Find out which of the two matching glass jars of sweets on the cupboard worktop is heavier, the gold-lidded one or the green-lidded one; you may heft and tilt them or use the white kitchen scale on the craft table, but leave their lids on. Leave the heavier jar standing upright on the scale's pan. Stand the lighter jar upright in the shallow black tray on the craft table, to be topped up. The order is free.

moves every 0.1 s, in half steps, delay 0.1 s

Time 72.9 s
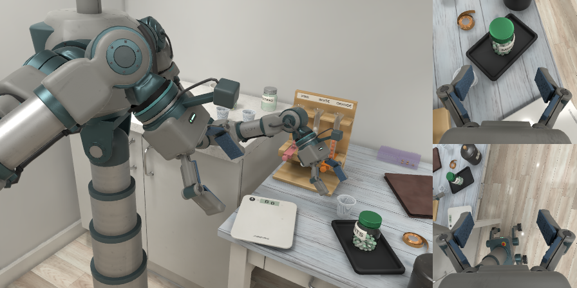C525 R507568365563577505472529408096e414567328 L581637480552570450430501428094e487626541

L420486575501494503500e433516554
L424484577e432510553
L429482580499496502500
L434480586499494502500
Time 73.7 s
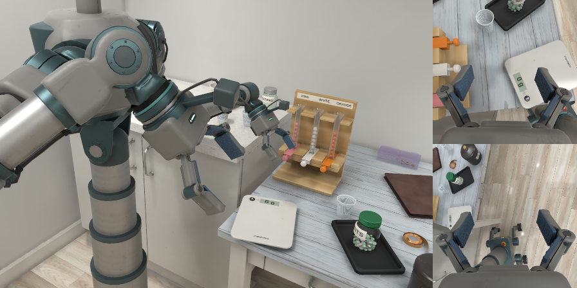C525 R507568365563577505472529408096e414567328 L553629516557570458440500420094e457626566

L462474602500478500500e438484533
L468474603500478500500e444480530
L470474605499480502500e449480527
L473474607499480502500
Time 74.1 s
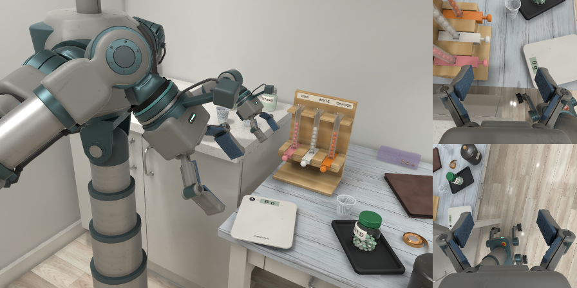C525 R507568364563577505472529408096e414567328 L545624538563570467453500411094e443622573

L478472607500480500500
L480472607502478501500
L480472607502478501500
L479474608500478500500
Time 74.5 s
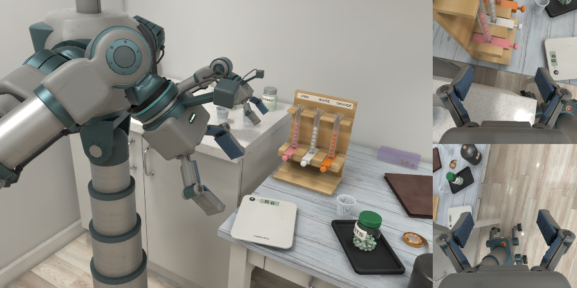C525 R507568365563577505472529408096e414567328 L541618560567571477467500405094e436618577

L477476609500478500500
L475478608500476500500
L472480608500476500500
L469482606500478500500e484494502
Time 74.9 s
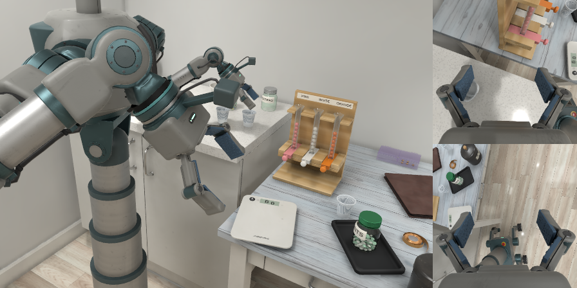C525 R507568365563577505472529408096e414567328 L535613583570571488483500401094e431615579

L468486608500478500500
L466490607500476500500
L463492607502476501500
L462494606502476501500
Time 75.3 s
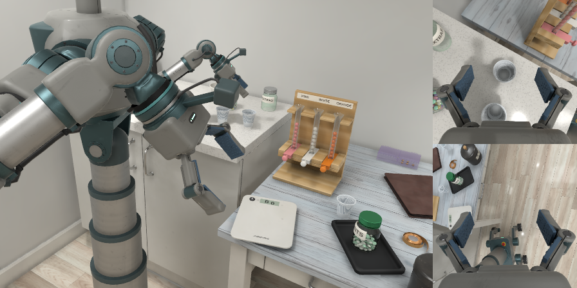C525 R507568365563577505472529408096e414567328 L528611606571571499499500400094e428613580

L460496605500478500500
L458500604500478500500
L457502603502476501500
L456504600502476501500
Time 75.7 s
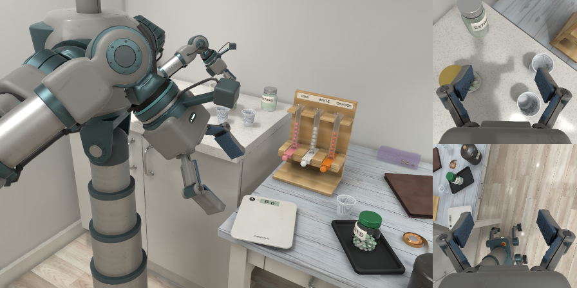C525 R507568365563577505472529408096e414567328 L520611628570571511516500401094e426611582

L456504593500480500500
L464504574500484500500
L475502553502488501500e503500502
L487500527503492499500
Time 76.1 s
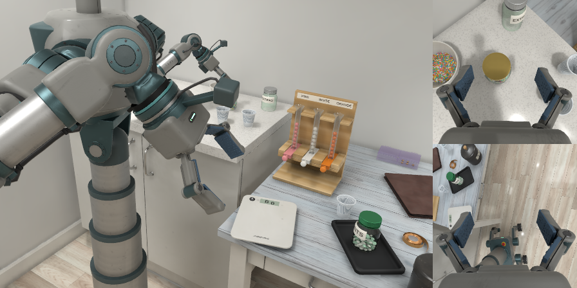C525 R507567365563577505472529408096e414567328 L513612643568571518526499403094e425609584

hold
L497498501
hold
hold
hold
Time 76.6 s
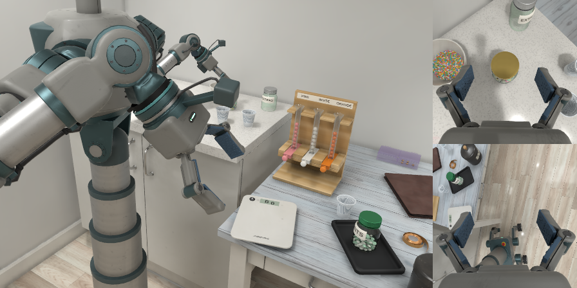C525 R507567365563577505472529408096e414567328 L512612645568570520528500404094e426609583

L499498497
hold
hold
hold
L504518501
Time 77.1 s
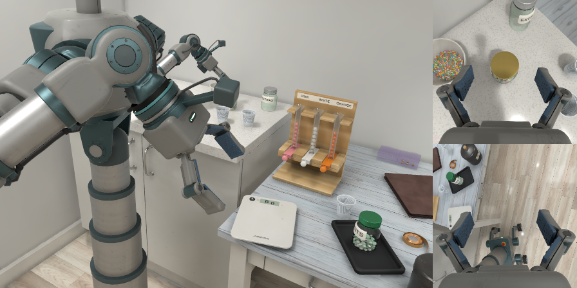C525 R507567365563577505472529408096e414567328 L512612645568570520528500404094e426609583

L513540502500500500496
L517552504
L517554504500500500497
L515548503
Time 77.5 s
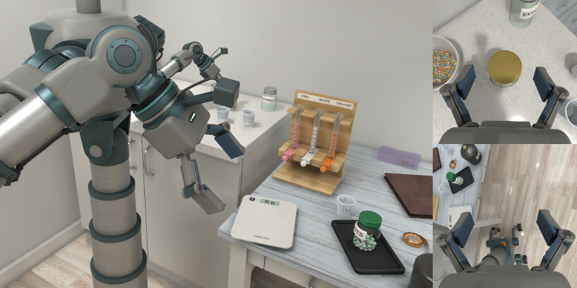C525 R507567365563577505472529408096e414567328 L515623646568571520528500404089e428612581

L513538502
L511532502
L511530502
L508528503
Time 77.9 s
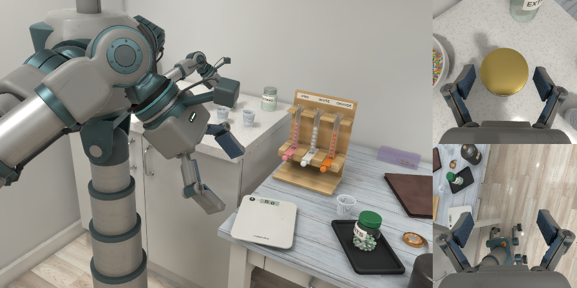C525 R507567365563577505472529408096e414567328 L518631647568571520528500404089e430614580

L506522502
L503512499
L500502500
hold
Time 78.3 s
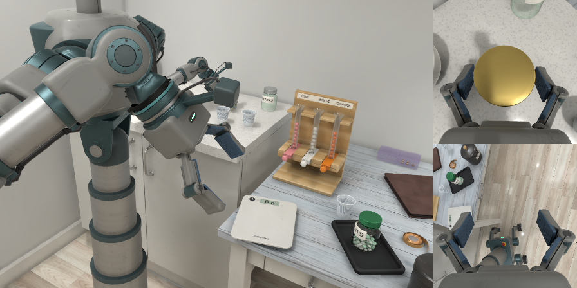C525 R507567365563577505472529408096e414567328 L519635647568571520528500404089e431615579

L498496499500500500460
L498496499500500500460
L498496499500500500460
L498498499500500500460
L498498499500500500460
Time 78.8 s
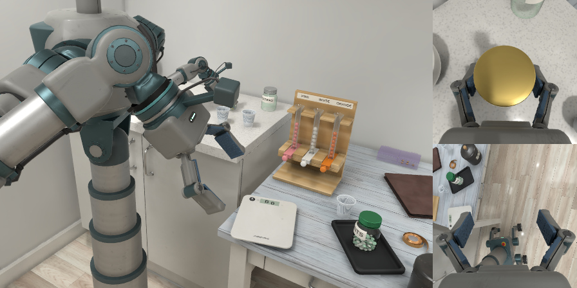C525 R507567365563577505472529408096e414567328 L519635647568571520528500404065e431615579

L498498499500500500490
L498498499500500500490
L498498499500500500490
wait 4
L498470499500506500500
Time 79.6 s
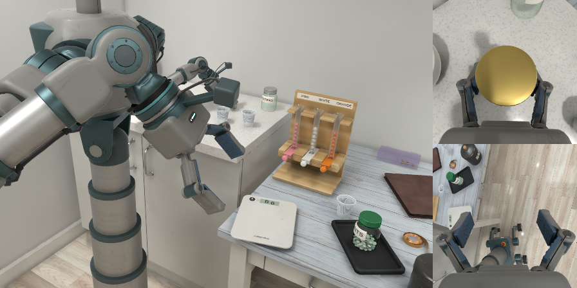C525 R507567365563577505472529408096e414567328 L519635647568571520528500404065e431615579

L498438496500510500500e502480523
L501410484500516500500e502474530
L502402463500522500500e497472529
L507416435501524498500
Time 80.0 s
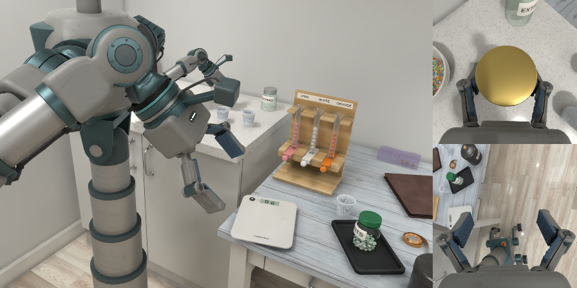C525 R507568365563577505472529408096e414567328 L520622644569571514519500402065e430610585

L511438409501524498500
L514460394500524500500
L514474387498524499500
L513484384498524499500
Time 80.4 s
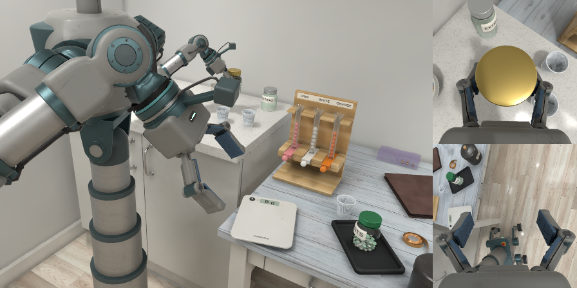C525 R507567365563577505472529408096e414567328 L523611625570571502502501400065e427610583

L513488384498524499500e496516481
L515494386498524499500
L517500387498524499500
L523506388500524500500
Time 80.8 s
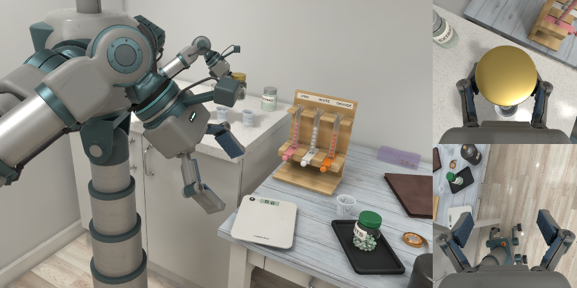C525 R507567365563577505472529408096e414567328 L526610600570571490485500401065e426613579

L526512390500524500500
L528516392498524499500
L528520392499522497500
L527522393499520497500
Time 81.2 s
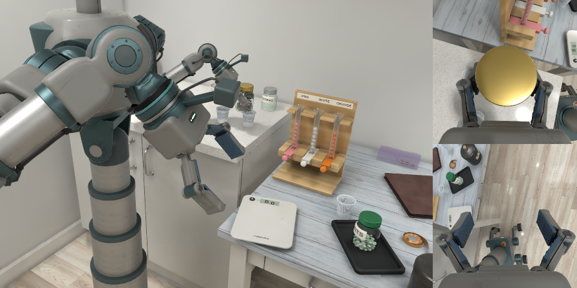C525 R507568365563577505472529408096e414567328 L532614577567571478469500405065e429615578

L527524393498520499500e527520484
L524526394500520500500e533520483
L522526393500520500500
L520524393498520499500
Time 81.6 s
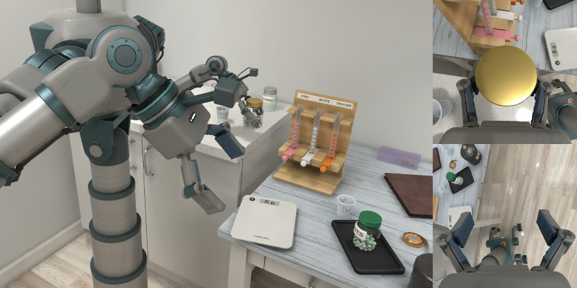C525 R507568365563577505472529408096e414567328 L538620557564571470457500410065e434619575

L518524392499520497500
L513524392499518497500
L509522391498518499500
L506522389500518500500
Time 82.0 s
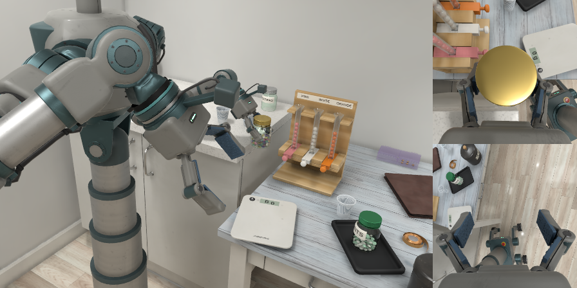C525 R507568365563577505472529408096e414567328 L542628530558571460444500417065e443624569

L503524390500520500500e537526458
L499524392498520499500
L496524392498518499500
L492524392498518499500
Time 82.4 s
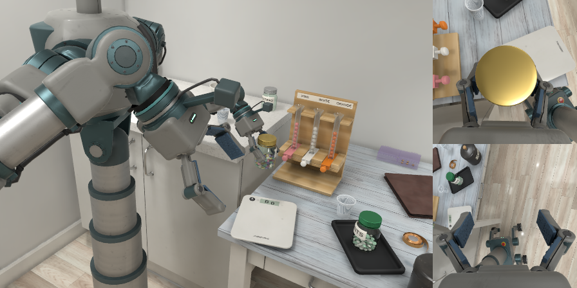C525 R507568365563577505472529408096e414567328 L543634506552571453433500426065e450629560

L490524391498520499500
L488530394500522500500
L487538403500522500500e516514450
L489552426498516499500e500512460
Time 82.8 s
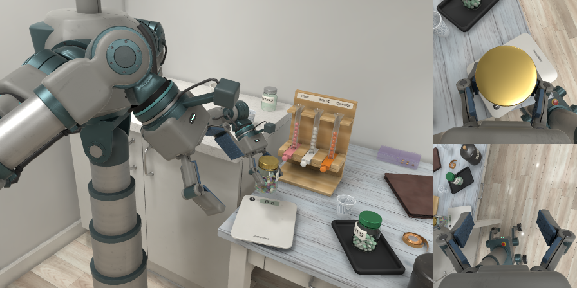C525 R507568364563577505472529408096e414567328 L541641483544571446422500437065e455633549

L494560451498510499500e491508473
L495556475e490504486
L498544492
L500524500
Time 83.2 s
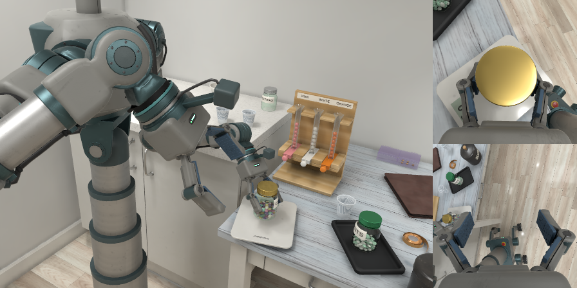C525 R507568364563577505472529408096e414567328 L540654473541571442419500442065e453634546

L499504502
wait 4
L498496503
hold
L498496503
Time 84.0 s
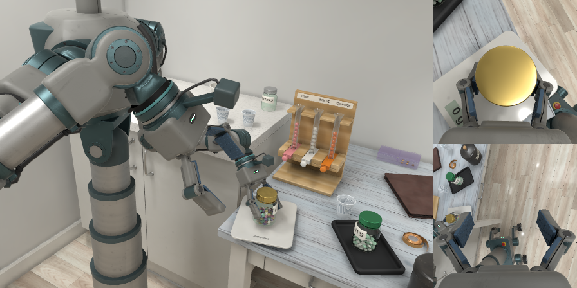C525 R507568364563577505472529408096e414567328 L540656474541571442419500442065e453634546

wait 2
L499498502
L501502503
L501504503
L501506503
L499506502
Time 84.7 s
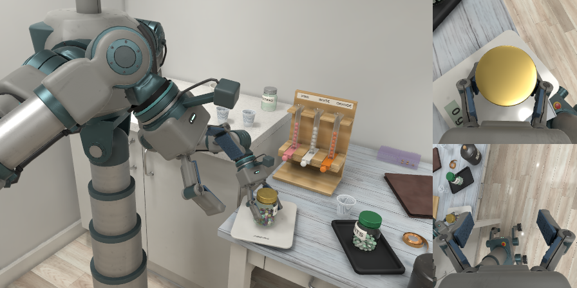C525 R507568364563577505472529408096e414567328 L540658474541571442419500442065e453634546

L499506502
L498506503
L499496502
hold
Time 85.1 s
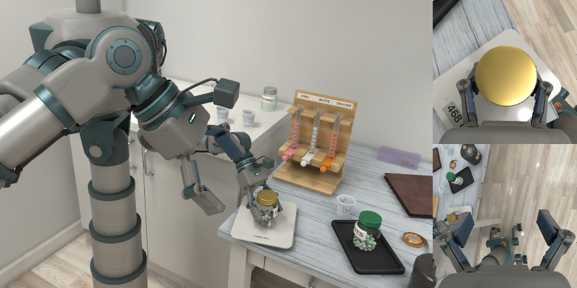C525 R507568364563577505472529408096e414567328 L541659474541570442419499442065e453634546

L499496502
hold
hold
hold
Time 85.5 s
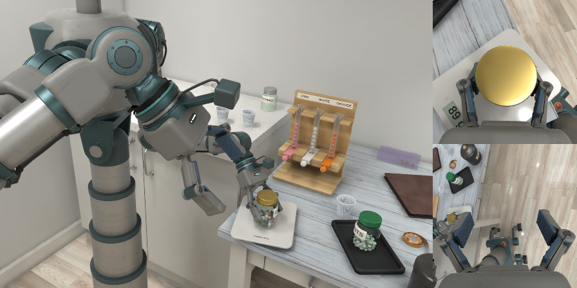C525 R507568364563577505472529408096e414567328 L540659473541571442419500442065e453634546

L499498502500500500529
hold
hold
hold
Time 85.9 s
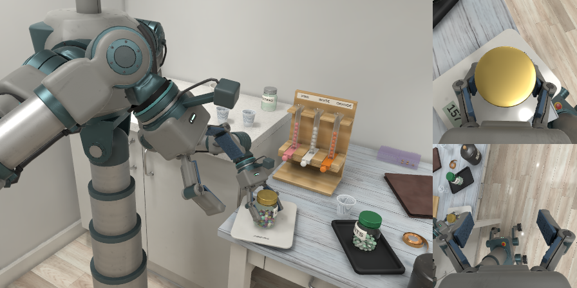C525 R507568364563577505472529408096e414567328 L541659473541571442419500442078e453634546

hold
hold
L498492503
L493472510
